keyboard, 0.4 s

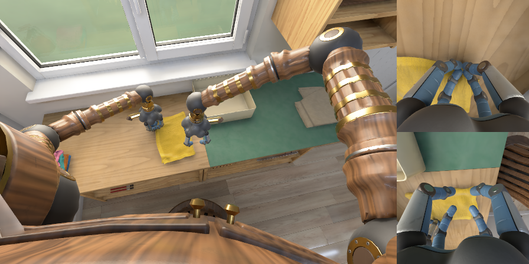R -13 814 404, -3 100 -1, -60 -2 -80, 55, tips 0 -37 179, 37 0 179, 0 38 179, -38 0 179. L -261 918 530, -4 100 -3, -94 -3 34, 3, tips 0 11 178, 15 -1 180, 3 -12 176, -11 2 176. Base. Camera 1777, 0 88 47, 100 0 0

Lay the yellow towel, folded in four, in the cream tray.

R> x1 L> d6 r32 s1 x3 index 1 0 1
